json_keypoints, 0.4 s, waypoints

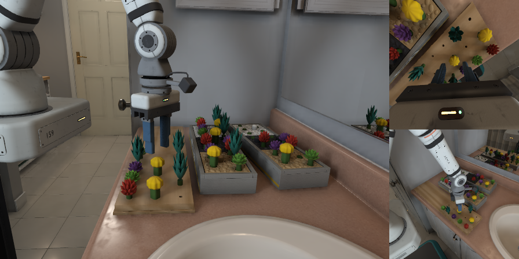R 443 -64 94, 0 0 -100, -45 -89 0, 41. Base. Camera 577 -630 302, -8 96 -28, 100 9 2
{"arm": {"points": [443.2, -64.5, 214.0, 456.7, -37.0, 94.0, 429.0, -91.4, 94.0]}, "base": [0.0, 0.0, 0.000]}

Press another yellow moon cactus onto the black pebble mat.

{"arm": {"points": [444.1, -64.9, 171.2, 457.8, -37.5, 51.3, 430.1, -91.8, 51.2]}, "base": [0.1, 0.0, 0.000]}
